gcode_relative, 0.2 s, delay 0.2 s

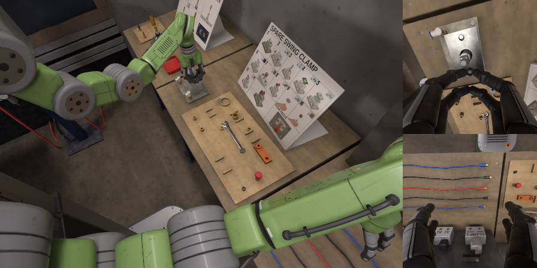R 561 -320 270, 0 0 -100, 0 100 0, 126, tips 18 -74 147, 18 74 147, -18 74 147, -18 -74 147. L 543 423 99, 0 0 -100, 97 -26 0, 9, tips 19 12 146, 18 -13 146, -18 -6 144, -18 6 144. Base. Camera 299 -316 817, 15 53 -83, 88 -46 -14

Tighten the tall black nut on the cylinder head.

T2 G91 G1 X-1.5 Y1.4 Z0.0 A0.0 B0.0 C-7.0 S7.6
T2 M100 (thumb) -0.1 6.9 2.0
T2 M100 (index) 0.0 -9.3 2.3
T2 M100 (middle) 0.0 -6.2 1.4
T2 M100 (ring) 0.0 6.2 1.4
